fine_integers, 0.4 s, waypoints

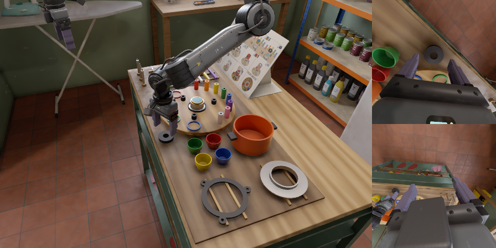R 554 -106 318, 0 0 -100, 0 -100 0, 94. L 370 264 68, 0 0 -100, 24 -97 0, 73. Base. Camera 745 921 735, -44 -61 -65, -81 58 0
55438,-10614,31772,31413,-2,6,9400,37026,26403,6758,-31164,-3845,11,7331,0,0,0

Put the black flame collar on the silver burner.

55425,-10605,31770,31417,-10,-1,9400,36886,26421,2272,-31176,-3838,35,7331,3,2,-3
